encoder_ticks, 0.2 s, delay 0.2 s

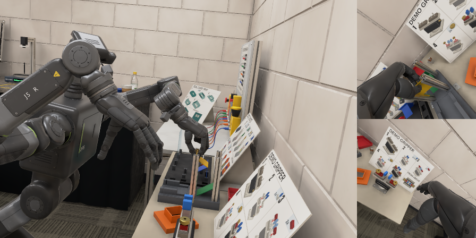R joints 40 96 12 109 98 -96 21, 361 -449 296, 0 0 -100, 100 0 0, 96, tips 15 -12 123, 21 106 124, 4 106 125, -13 107 122, -28 104 102. L joints 119 20 -93 109 67 -90 79, 496 17 176, 11 17 -98, -99 12 -9, 0, tips 15 -40 124, 24 -54 125, 6 -53 125, -10 -43 56, -22 -42 51. Torso joints 203. Base. Camera 511 -1090 524, -8 98 -20, 99 10 10
2509,3136,2187,3292,3163,959,2281,96,15,-12,123,21,106,124,4,106,125,-13,107,122,-28,104,102,3407,2273,985,3285,2813,1022,2948,0,15,-40,124,24,-54,125,6,-53,125,-10,-43,56,-22,-42,51,203,0,0,2048

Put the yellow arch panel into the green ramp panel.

2509,3136,2187,3291,3163,959,2281,96,15,-12,123,21,106,124,4,106,125,-13,107,122,-28,104,102,3358,2277,953,3314,2749,1043,2986,0,16,-50,120,23,-50,124,6,-47,122,-10,-44,56,-21,-42,51,203,0,0,2048
